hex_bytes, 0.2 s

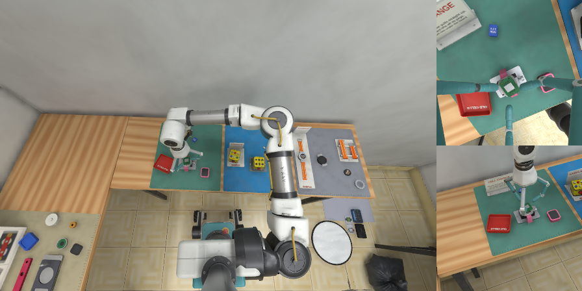R -163 867 294, 0 100 0, 52 0 -85, 48, tips 0 -30 167, 26 15 168, -26 15 167. Camera 913, 0 92 40, 100 0 0

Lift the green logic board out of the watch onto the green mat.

8118087FF7FB7FEB7EBAD800800800800800800800800800
